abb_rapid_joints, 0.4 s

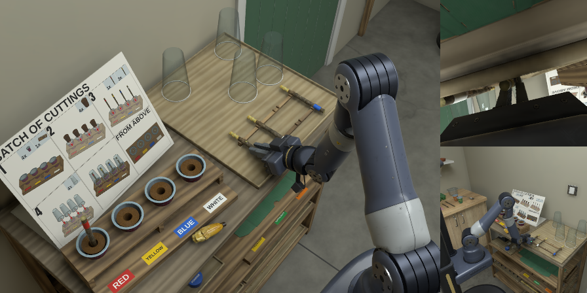R joints 26 55 111 144 50 9, 558 -128 24, 88 7 -47, -8 100 0, 11. Torso joints 492. Base. Camera 29 550 1139, 43 -44 -79, -71 -71 1
MoveAbsJ [25.6,54.7,110.9,144.3,49.8,9.4], vmax, fine, tool0;
g_MoveTo 11.2;
Set_torso [492.2];
Set_base [0.0,0.0,0.0];

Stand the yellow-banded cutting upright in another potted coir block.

MoveAbsJ [21.7,47.8,108.3,132.8,47.1,9.2], vmax, fine, tool0;
g_MoveTo 0.2;
Set_base [0.1,-0.1,0.0];
